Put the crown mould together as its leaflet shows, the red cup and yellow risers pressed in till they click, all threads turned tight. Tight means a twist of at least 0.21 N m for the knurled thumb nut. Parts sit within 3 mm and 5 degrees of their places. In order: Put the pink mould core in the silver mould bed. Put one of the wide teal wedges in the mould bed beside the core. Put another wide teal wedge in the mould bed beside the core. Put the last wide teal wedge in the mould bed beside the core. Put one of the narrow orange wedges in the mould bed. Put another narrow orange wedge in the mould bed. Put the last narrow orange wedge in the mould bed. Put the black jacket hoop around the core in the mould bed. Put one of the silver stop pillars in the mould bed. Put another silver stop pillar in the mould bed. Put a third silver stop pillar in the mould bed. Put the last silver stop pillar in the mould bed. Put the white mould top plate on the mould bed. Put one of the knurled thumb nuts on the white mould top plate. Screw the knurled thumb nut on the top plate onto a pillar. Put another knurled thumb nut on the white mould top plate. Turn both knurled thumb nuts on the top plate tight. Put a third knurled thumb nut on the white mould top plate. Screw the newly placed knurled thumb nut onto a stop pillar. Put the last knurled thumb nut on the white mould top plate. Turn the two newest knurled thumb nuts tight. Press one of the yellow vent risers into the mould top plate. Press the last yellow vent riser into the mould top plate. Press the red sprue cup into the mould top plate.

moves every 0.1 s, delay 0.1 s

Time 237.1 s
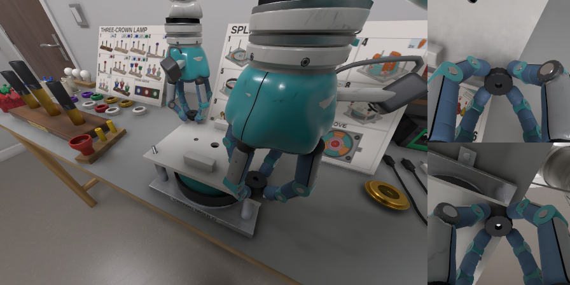C538 R512536279500600500439500421029t500479623i520500623m500522623r478500622e583490294 L487536324500600500436500423030t500522623i522500623m500478623r479500623e423463299 E500538

R500499498500446500500i503500500 L500498499500446500500t500501500r498500500
R501498499500446500500t500498500 L501499499500446500500e503494500
R501499499500446500500r499500500 L500499499500446500500
R500499499500446500500 L500498499500446500500
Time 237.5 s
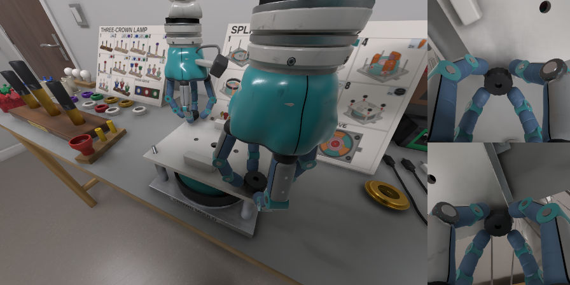C538 R512536279500600500516500401032t500478623i523500623m500523623r478500623e583485296 L487536324500600500513500401032t500523622i523500623m500477623r478500623e423461299 E500538

R500499499500446500500 L500498499500446500500
R500498499500446500500 L500499499500446500500
R500498499500446500500 L500499499500446500500
R500499499500446500500 L500498499500446500500
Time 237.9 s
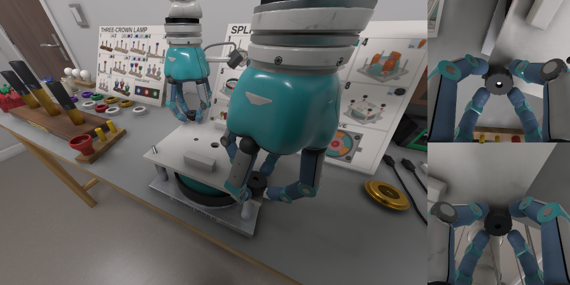C538 R512536278500600500583500444032t500477623i523500623m500523623r477500623e583480297 L487536324500600500581500441032t500523622i523500623m500477623r477500623e424460299 E500538

R500499499500446500500 L500498499500446500500e501493499
R500499499500446500500 L500499499500446500500
R500498499500446500500 L500498499500446500500t500501501
R500498499500445500500 L500498499500446500500
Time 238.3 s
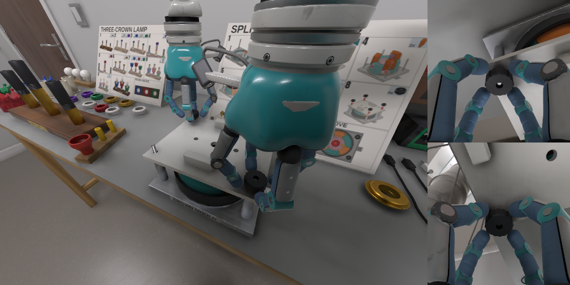C538 R512535278500600500597500523032t500477623i523500623m500523623r477500623e582476297 L487536324500600500598500519033t500523623i523500623m500477623r477500623e425457299 E500538

R500499499500446500500 L500499499500446500500
R500499499500446500500 L500499499500446500500e503492499
R500499499500446500500 L500498499500446500500
R500499499500446499500 L500498499499447500500
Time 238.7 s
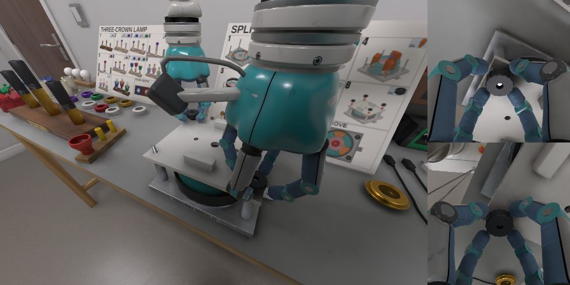C538 R512536278500600500549500587032t500477623i523500623m500523623r477500623e582473298 L487536324500600500553500585033t500524623i523500623m500477623r477500623e426454298 E500538

R500499499500446499500 L500499499500447500500
R500498499499446500500 L500499499500446501500
R500498500499446500500 L501498499500446500500
R500499500500446500500 L501498500500446500500e505490498
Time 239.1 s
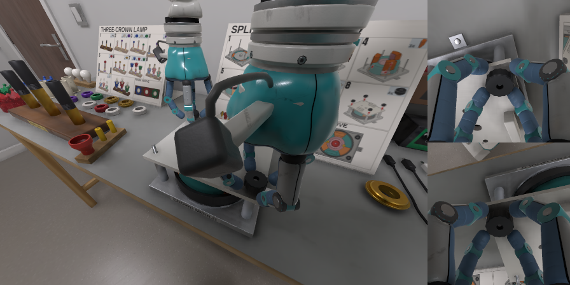C538 R512535278500600499470501595032t500477623i523500623m500523623r477500623e581470298 L487536324500600500475500597033t500524623i523500623m500477623r477500623e428452298 E500538

R500499499500446500500 L499499499499446500500
R500498499500446500500 L500498499500446500500
R500498499500446500500 L500498499500446500500
R500499499500446500500 L500499499500447500500
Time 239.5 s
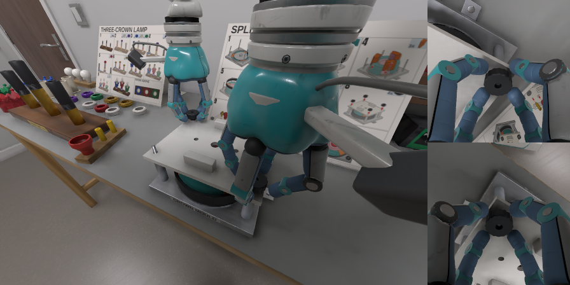C538 R512535279500600500410500543032t500477623i523500623m500523623r477500623e581467298 L487536324500600499412501547033t500524623i523500623m500477623r477500623e430448297 E500538

R500499499500450500500 L500499499500450500500
R500499499500469500500 L500498499500469500500
R500499499500489500500 L500498499500489500500
hold
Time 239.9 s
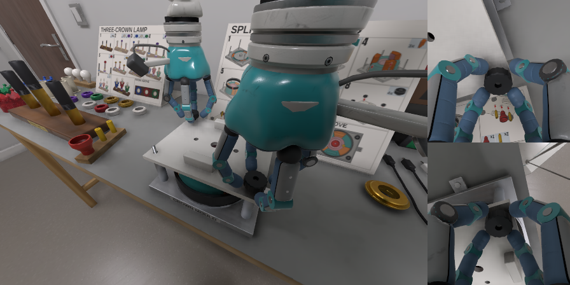C538 R512536278500600500400500496032t500477623i523500623m500523623r477500623e581466298 L487536324500600500400500501033t500524623i523500623m500477623r477500623e432445297 E500538

R500498499500500500500
Rt500503500i496500500m500497500r503500500 Lt500495500i495500500m500504501r503500501
Rt500504500i495500500m500496500 Lt500494500r504500501
R500499499500501500500r504500500 L500499499500501500500t500494500i494500500m500505500r504500500
R500499499500503500500t500504501i495500500m500496501r504500501 L500499499500503500500t500494500i494500500m500506500r506500500
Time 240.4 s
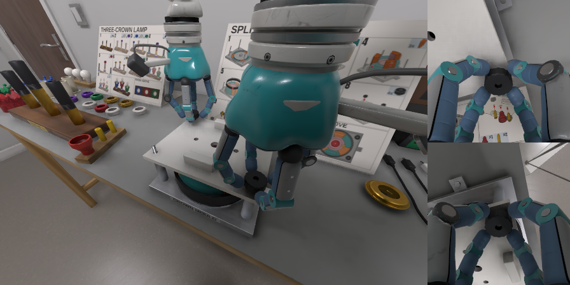C538 R512535278500600500400500496027t500480623i520500623m500521623r479500623e581466298 L487536324500600500400500501026t500519624i520500624m500480624r480500624e432445297 E500538

R500499499500507500500t500504500i495500500m500501500 L500498500500507500500t500499499i499500499m500502499r506500499
R500499499500525500500t500501500i499500500m500499500r501500500 L500499500500525500500t500495498i493500497m500507497r506500497
R500499499500544500500t500506497i490500495m500489495r510500495 L500499499500544500500t500489494i484500491m500516491r515500492
R500499500500552500500t500512493i481500489m500480489r519500489 L500498499500552500500t500484491i477500487m500522487r521500487
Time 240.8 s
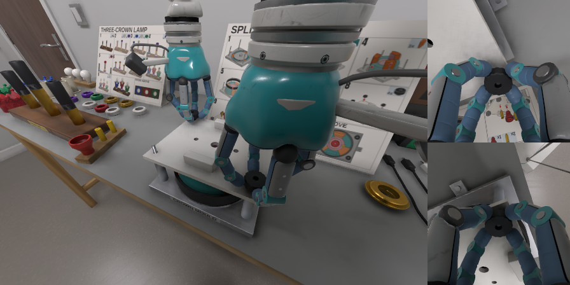C538 R512535278500600499403500524025t500482623i518500624m500521623r480500624e581468298 L487536324500600499404500529023t500518624i519500624m500481624r482500624e430448297 E500538

R500499499500554500500t500516491i476500485m500475486r524500486 L500498499500553500500t500487494i482500491m500518491r517500491
R500499499501554500500t500513493i479500488m500479489r520500489 L500498499501554500500t500488494
R500498499501554500500i478500487m500478488r521500488 L500498499501554500500
R500498499500554500500t500514492i477500487m500477487r522500488 L500498499500554500500
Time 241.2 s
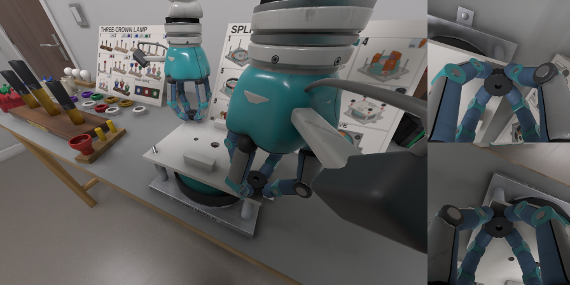C538 R512536278500600500450500587021t500483622i517500623m500518622r482500622e582471298 L487536324500600499455500589022t500517623i517500623m500482623r482500623e428452298 E500538

R501498499500554500500e502502500 L500498499500554500500
R501498499500554500500 L500498499500554499500e496503500
R501498499500554499500 L499498499500554499500
R501498499500554499500 L499498499501554500500t500487494i482500491m500519491r518500491
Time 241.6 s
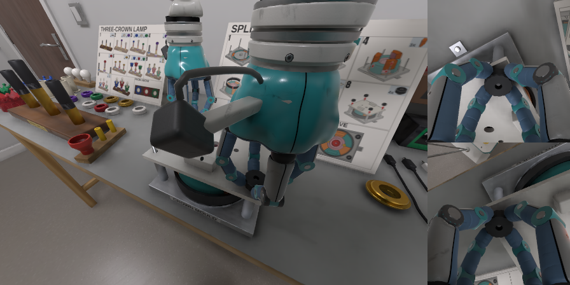C538 R512536278500600499530501595021t500483622i517500623m500518622r482500622e582472298 L487536324500600499534501594022t500517623i517500623m500482623r482500623e427454298 E500538

R501498499501554500500 L499498499501554500500t500485493i479500489m500521489r520500489
R501498499501555500500 L499498499500554500500t500484491i477500487m500523487r523500487
R501498499500555500500 L499498499500554500500t500483490m500524486r524500486
R501498498500554500500 L499498499501555500500
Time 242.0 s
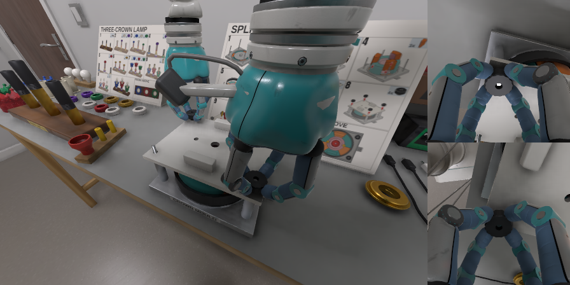C538 R512536279500600500590500543021t500483622i517500623m500518622r482500622e582476297 L487536324500600499592500539021t500517623i517500623m500482623r482500623e425457299 E500538

R501498498500554500500 L499498499501554500500
R501498498500554500500 L499498499500554500500
R501498498500554500500 L499497499500554500500
R500498498500554499500 L499497499500554500500
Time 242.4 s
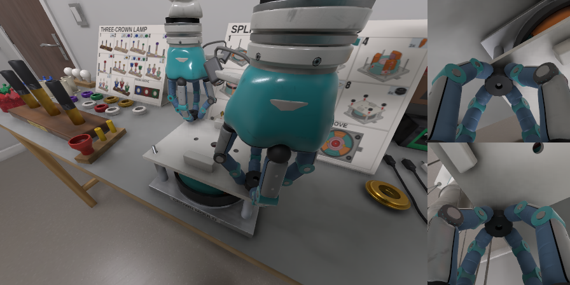C538 R512536279500600500593500464021t500483622i517500623m500518622r482500622e583480297 L487536324500600499591500459021t500517623i517500623m500483623r482500623e424460299 E500538

R500498498500555499500 L499498499501554500500
R500498498500554500500 L499498499501554500500e500499500
R500498498500554500500 L499497499500555500500
R500498498500554500500 L499497499500554500500
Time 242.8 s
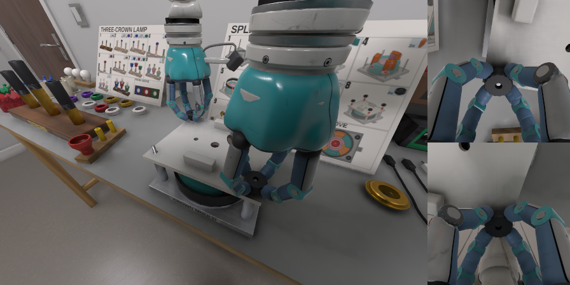C538 R512536279500600500537500407021t500483622i517500623m500518622r482500622e583485296 L487537324500600500532500405021t500517623i517500623m500482623r483500623e424461299 E500538

R500498498500554500500 L499497499500553499500
R500498498501554500500 L499497499500554500500i476500486
R500498498501555500500 L499497499501555500500
R499498498500555500500e499509498 L499497499501555500500
